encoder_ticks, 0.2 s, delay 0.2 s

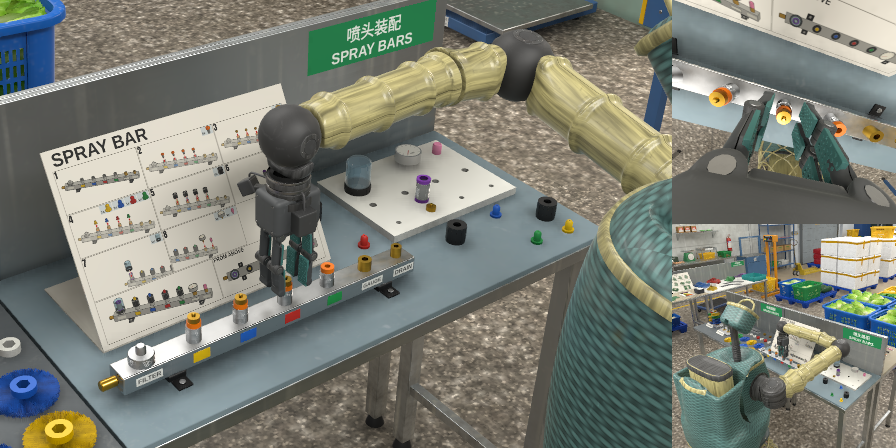R joints 98 18 92 107 -82 -92 97, 617 127 94, 0 0 -100, -14 -99 0, 36. Torso joints 506. Base. Camera -344 1092 1050, 56 -63 -54, -72 -69 4
3160,2258,3094,3265,1117,1000,3149,36,506,0,0,2048

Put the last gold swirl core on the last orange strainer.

3173,2261,3109,3263,1133,985,3147,36,506,0,0,2048
